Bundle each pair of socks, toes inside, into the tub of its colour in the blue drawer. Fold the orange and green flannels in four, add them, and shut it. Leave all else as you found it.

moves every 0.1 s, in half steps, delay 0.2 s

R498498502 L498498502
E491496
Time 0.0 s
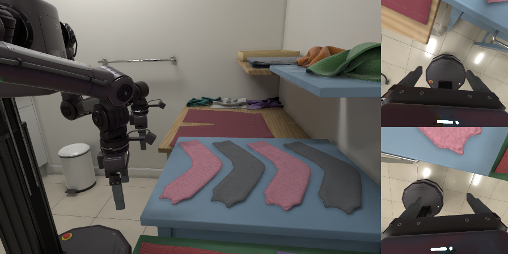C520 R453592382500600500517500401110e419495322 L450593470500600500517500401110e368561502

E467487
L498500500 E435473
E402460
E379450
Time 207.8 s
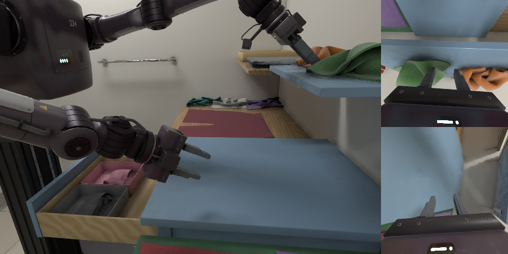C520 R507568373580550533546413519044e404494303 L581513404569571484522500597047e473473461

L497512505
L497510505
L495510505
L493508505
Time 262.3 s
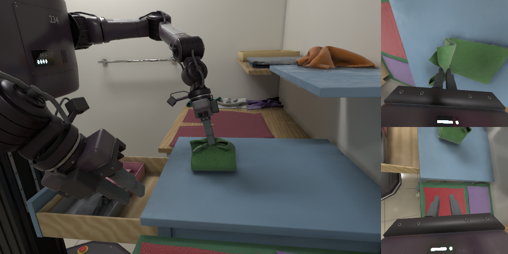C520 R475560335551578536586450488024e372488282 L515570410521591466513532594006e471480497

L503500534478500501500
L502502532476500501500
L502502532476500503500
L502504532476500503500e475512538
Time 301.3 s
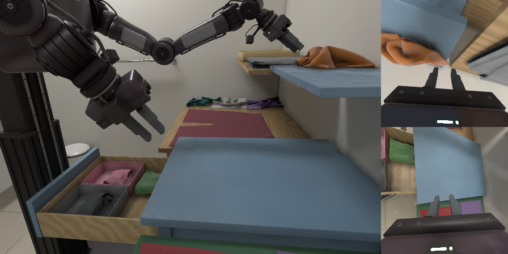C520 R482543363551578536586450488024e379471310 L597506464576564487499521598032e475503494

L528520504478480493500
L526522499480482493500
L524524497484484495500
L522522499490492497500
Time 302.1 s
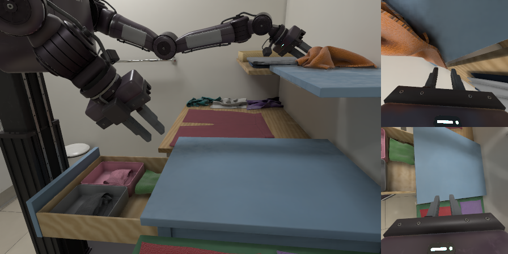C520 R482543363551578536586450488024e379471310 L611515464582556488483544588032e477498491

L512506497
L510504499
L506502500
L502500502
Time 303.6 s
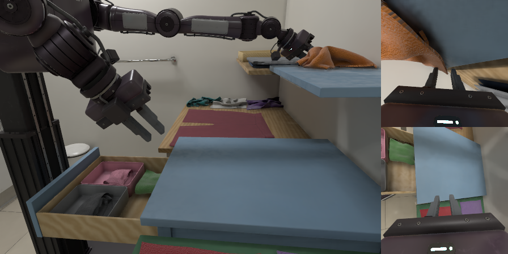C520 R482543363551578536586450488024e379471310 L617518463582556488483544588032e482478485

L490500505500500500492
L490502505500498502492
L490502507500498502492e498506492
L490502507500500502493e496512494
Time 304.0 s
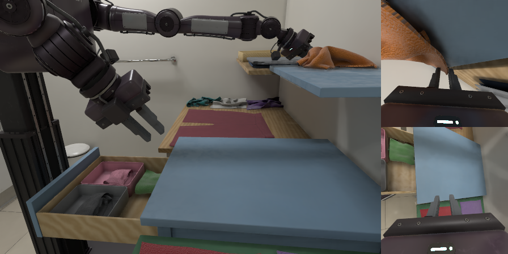C520 R482543363551578536586450488024e379471310 L617517462583555488483545588016e482478485

L490502507502500502495e498502498
L490502507502500502497e498494500
L490504509500500502497
L490504507
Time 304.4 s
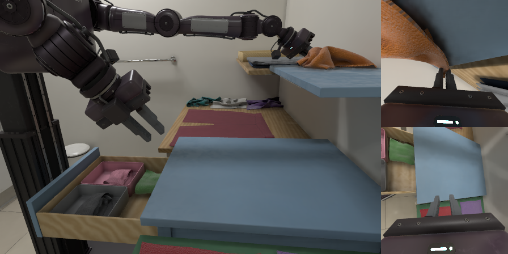C520 R482543363551578536586450488024e379471310 L617516462582555488483544588004e482479484

hold
hold
L488500507
L486496507
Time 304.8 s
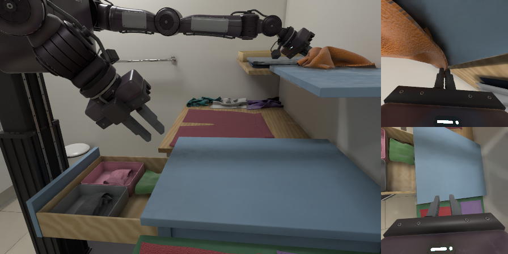C520 R482543363551578536586450488024e379471310 L617516462582556488483544588003e482478484

L484492507
L480482507
L476476505
L476474501
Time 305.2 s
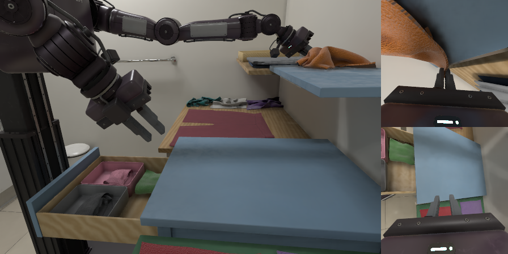C520 R482543363551578536586450488024e379471310 L615515463582556488482544588003e481486485

L476474499
L474472501
L474472501498496500500
L472472500496494502500
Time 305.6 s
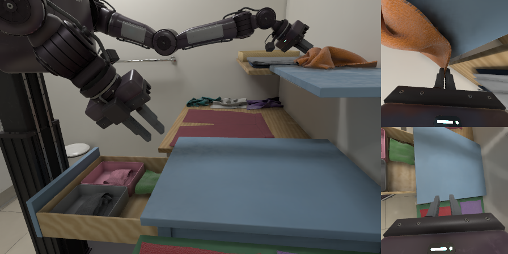C520 R482543363551578536586450488024e379471310 L611510463582556488482544588003e478495486

L468472498494492504500
L464470496494492504500
L464470494494492504500
L466470496494492504500
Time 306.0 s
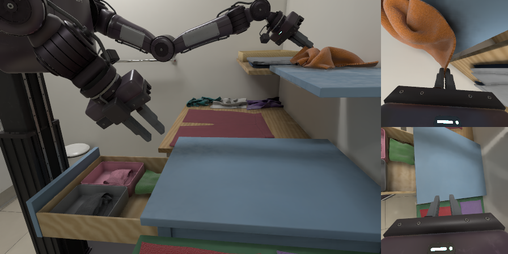C520 R482543363551578536586450488024e379471310 L605504462581557490477546586003e476500486

L472478498
L480486499496496502500
L490494503
hold
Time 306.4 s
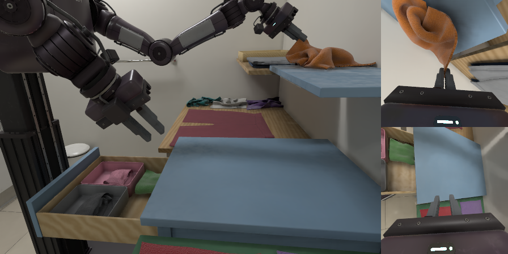C520 R482543363551578536586450488024e379471310 L598499460580559492473548583003e474504486

hold
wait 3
L496498504
L494498506
hold
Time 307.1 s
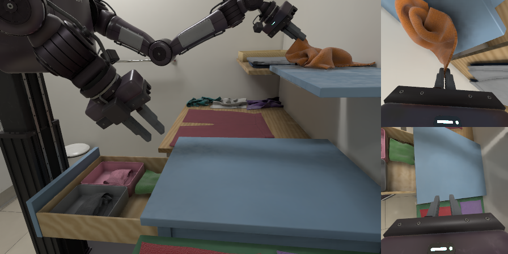C520 R482543363551578536586450488024e379471310 L598498460580559492472549582003e474504485

hold
L498496502
hold
hold
Le507490522
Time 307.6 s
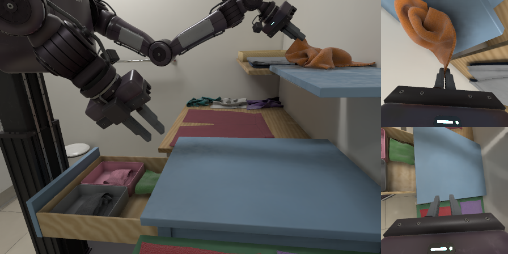C520 R482543363551578536586450488024e379471310 L597498461580559492472549582003e474504486

Le510486537
Le512482539
Le512478535
Le514472533
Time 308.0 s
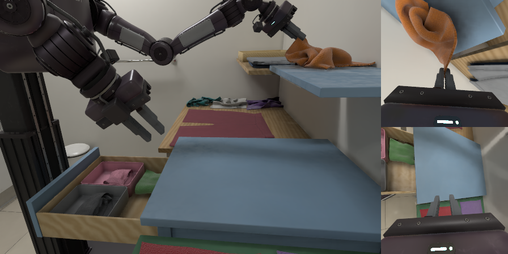C520 R482543363551578536586450488024e379471310 L597498460580559493472549583003e475503490

Le514468533
Le514466533
Le514460529
Le514456527
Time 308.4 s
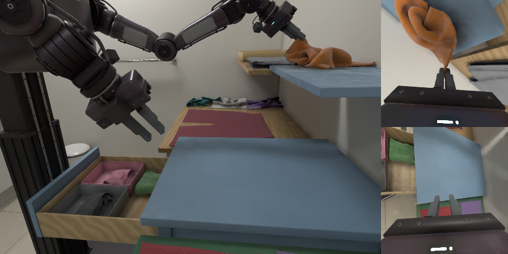C520 R482543363551578536586450488024e379471310 L598498461580559493472549583003e477499498

Le511456525
Le511452523
Le511446519
Le509448516
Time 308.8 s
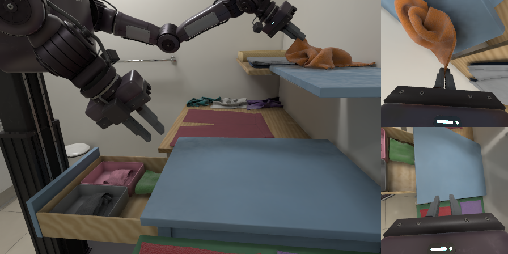C520 R482543363551578536586450488024e379471310 L597498461580559492472549583003e479490505

Le507452512
L496498502500500500500e507448510
Le506450506
Le504462500
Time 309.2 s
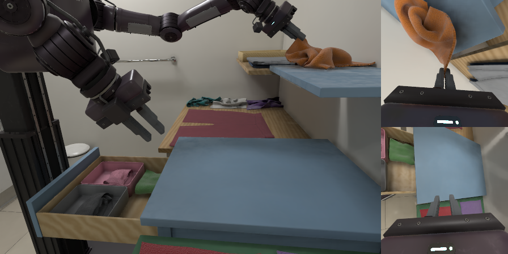C520 R482543363551578536586450488024e379471310 L598498461580559492472549582003e481480510

L498496504
L498498504
hold
hold
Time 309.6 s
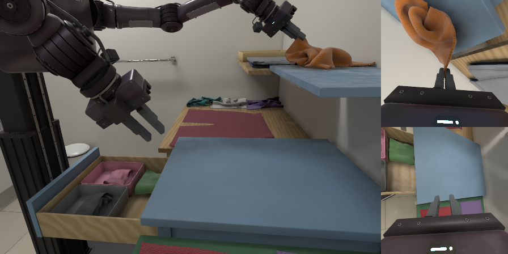C520 R482543363551578536586450488024e379471310 L598498461580559492472549583003e481472512

hold
L490494501498498500500
L480490499496496502500
L468484498496494504500
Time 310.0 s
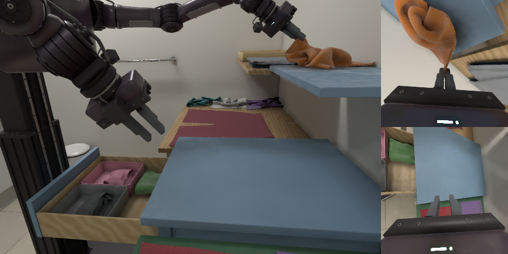C520 R482543363551578536586450488024e379471310 L597498461580559492472549583003e481472512

L458480496494492504500
L452478493492492504500
L449482491492492504500
L449484491492490504500
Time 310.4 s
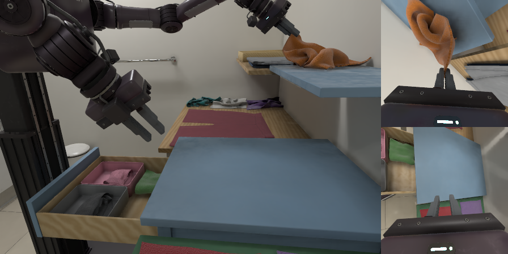C520 R482543363551578536586450488024e379471310 L590495459579561494467551579003e481472514

L447488489492490506500
L445490487492488506500
L443494487490486509500
L443494485490486509500
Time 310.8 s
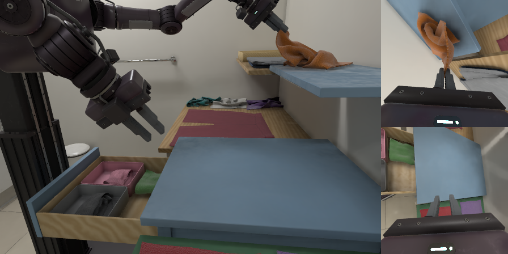C520 R482543363551578536586450488024e379471310 L579491457577563495460554573003e480473516

L441492481490488507500e505488486
L441492477490488507500e504438500
L441494481490488509500e497400510
L441496485490486509500e490400507
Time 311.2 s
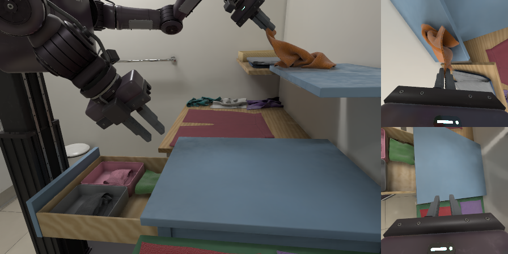C520 R482543363551578536586450488024e379471310 L567490452575567498450558565003e481473513

L441498485488486509500e488414499
L443500483488488509500e486424493
L445500485491488511500e485436487
L447500485490488509500e487446483
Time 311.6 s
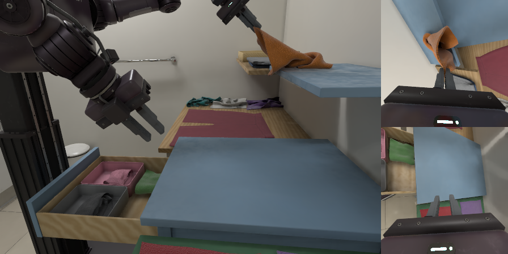C520 R482543363551578536586450488024e379471310 L554490448571570500441559555003e479453515

L449500485490488507500e487452483
L449500485492488506500e489460483
L449500487492490506500e489466481
L449502487492490506500e489468483
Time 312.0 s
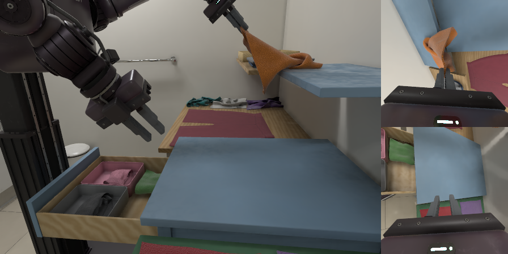C520 R482543363551578536586450488024e379471310 L543490444567574501433559545003e476440513

L449504487492490506500e489472483
L451504487492490506500e491476482
L453506487492490506500e491478482
L455504486492490506500e489474483
